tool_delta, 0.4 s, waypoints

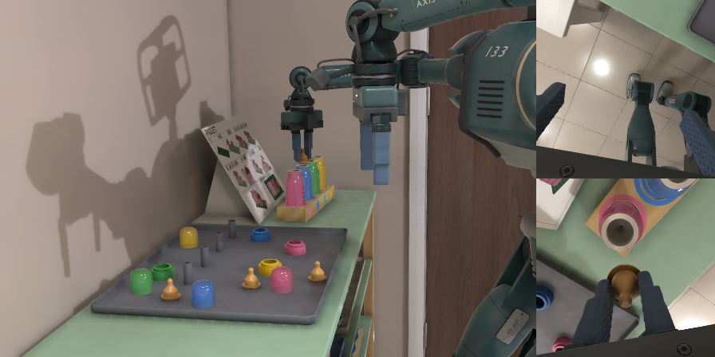R 85 284 1826, 0 100 0, 80 1 59, 25. L 149 175 978, 0 100 0, -1 0 100, 110. Base. Camera 468, -1 19 98, 100 3 0

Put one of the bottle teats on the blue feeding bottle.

R569557489500500508497 L500500500 B500500500
